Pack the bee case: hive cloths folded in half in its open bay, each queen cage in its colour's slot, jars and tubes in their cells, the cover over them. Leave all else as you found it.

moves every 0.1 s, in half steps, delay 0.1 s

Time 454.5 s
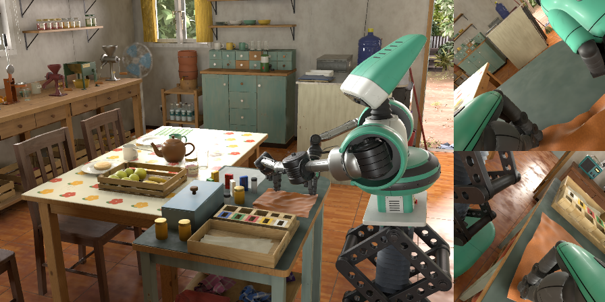C517 R589693726500600500465500406000t513543625i522547624m506549626r490543556l478542551e671611751 L550693740507598519465521408000t514457625i524454624m506452625r490457556l478458551e558633631

R497472490t504519493i499494498m499492495r500499502l500499501 L496472491498500501500t502483493i498504499m499507496r500501502l500501501
R495476489t503509497i501499499m500497497r500499504l501498505 L495476489496500502500t501492497i499499500m500502498r500502506l501502505
R494478487t502495499i502509502m501509500r500499506l500499506 L492478488494500501500t501505499i500491501m500492500r500501506l501502507
R492478484t502499499i501504501m501502499r500499505l501498507 L492478484494500501500t501501499i502492502m500497500r500502508l501502506
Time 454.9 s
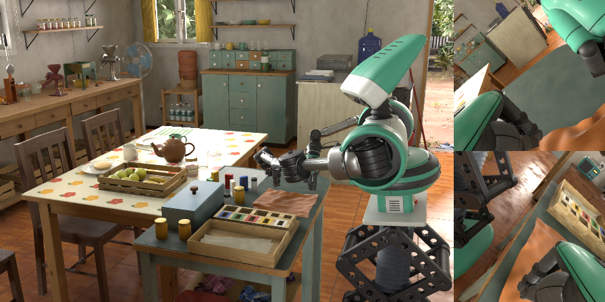C517 R588688724500600500465500406000t514542625i523547625m506550626r490542559l479540553e671611750 L549688738506598518465519408000t514458625i524453625m506451625r490458559l478460554e554630629

R490478480t501494499i500505499m500506499r500500502 L490480480492500502500t501506500i501494500m500492501r500501505l500501504e480476487
R488480475t501499500i501506501m500500499r500500502 L487480477493500503500t501503500i500496500m500497500
R487482473t501494500i501509500m500506500r500500502l500500501 L486480476493500503500t500507501i499493500m501493500r500500502l500500502
R487484473t501498500i501506500m500502500l500500501 L485484474492500502500t500502500i499497500m500499500r500500501
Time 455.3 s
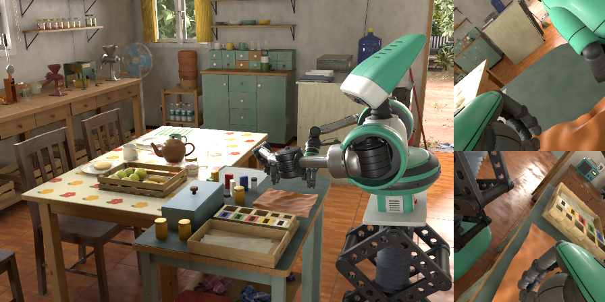C517 R586684720500600500465500406001t514538624i523553625m506555625r490541563l479539559e670611751 L546684734505599513465514407003t515462624i524445625m506444625r490460565l478461559e550626625

R488488470t501493500i500508500m500507500r500500502 L484488472492500502500t500506500i499493500m500494500
R488490470t500498500i500503500m500502500 L487490473495500503500t500502500i500498500m500499500
R487494473t500493500i500507500m500507500r500499501 L487494473495500503500t500507500i500493500m500493500
R488496475t500498500i500502500m500502500r500499501 L488496475495500503500t500502500i500498500m500498500
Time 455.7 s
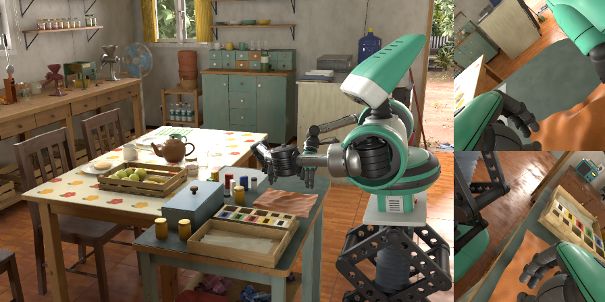C517 R584681714500600500465500406012t515533624i524560625m506560625r490541565l479539560e668612752 L543681729503600509465509407013t515467625i524439625m506439625r490460566l478461560e546623621

R489500477t500493500i500507500m500507500 L486500476494500501500t500507500i500493500m500493500
R490502476t500498500i500502500m500502500 L488502475494500501500t500501500i500499500m500499500
R490502474t500493500i500507500m500507500 L489502477494500501500t500507500i500494500m500494500
R489502477t500498500i500502500m500502500 L489504477495500503500t500502500i500499500m500499500e489490486
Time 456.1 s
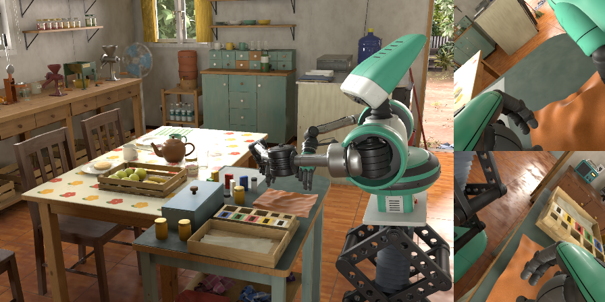C517 R581681709500600500465500406023t515528624i524566625m507566625r490540566l479539560e664614752 L541681724502600504465505406023t515472625i524434625m506434626r490460566l478461560e543622618

R489504477t500493500i500507500m500507500 L489504477t500507500i500493500m500493500e489490486
R490508478t500498500i500502500m500502500 L490506478496500502500t500501500i500499500m500499500
R491508478t500493500i500507500m500507500 L490508478t500506500i500494500m500494500
R493508481t500489500i500510500m500510500 L492510479496502500500t500510500i500490500m500490500
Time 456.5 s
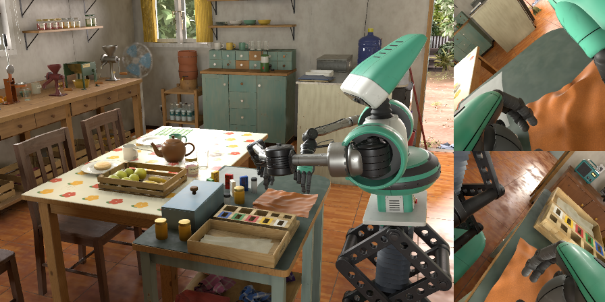C517 R579683704500600500465500406033t515523624i524571625m507571625r490540566l479539560e661616753 L538682719500600502465502406032t515477625i524430625m506429626r490460566l478461560e541621615

R495506489t500487500i500513500m500513500e490498503 L494506487t500514500i500486500m500486500
Ri500509500 L498502496498500501500
hold
R502500499
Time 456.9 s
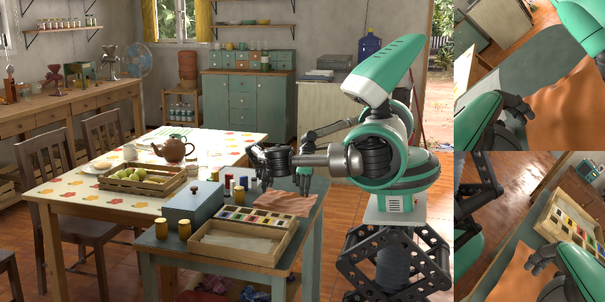C517 R578684702500600500465500406058t515510624i524584625m507584625r490540566l479539560e659616753 L537684717500600500465500406059t515490625i524416626m506416626r490460566l478461560e541621614

R502502499 L500502500
R502518499 L496518502
R500536500 L495536504
R500544500 L494542505
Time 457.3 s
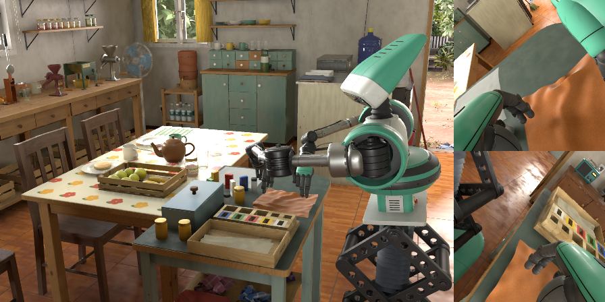C517 R578686702500600500465500406060t515510624i524584625m507585625r490540566l479539560e659617753 L537686717500600500465500406061t515491625i524416625m506415626r490460566l478461560e542623615

R500540500 L494540505e514534511
R502534499 L495532504
R502528499 L497528504
R500520500 L498518501
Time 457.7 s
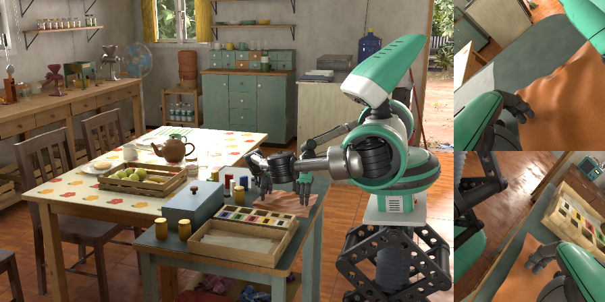C517 R578694702500600500465500406060t515510624i524584625m507585625r490540566l479539560e657619753 L536694718500600500465500406061t515491625i524416625m506415626r490460566l478461560e545629617

R499514498 L500514500
hold
L500506500500500500500
hold
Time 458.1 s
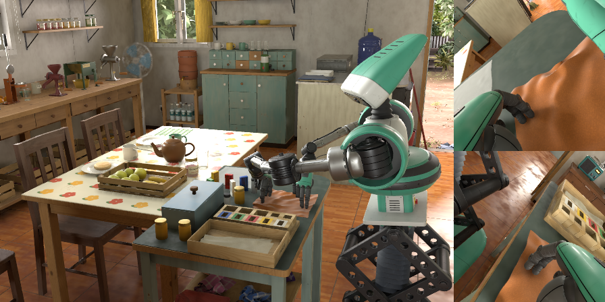C517 R578696702500600500465500406059t515509624i524583625m507584625r490540566l479539560e657620753 L536696718500600501465500406061t515491625i524416625m506416625r490460566l478461560e545630617

hold
Rt500504500i500497500m500498501 L499506498t501496500i500503500m500502500
Rt500506500i500495500m500495500 Lt500494500i500505500m500505500
hold
Rt500505500i500495500m500495500 Li500505500
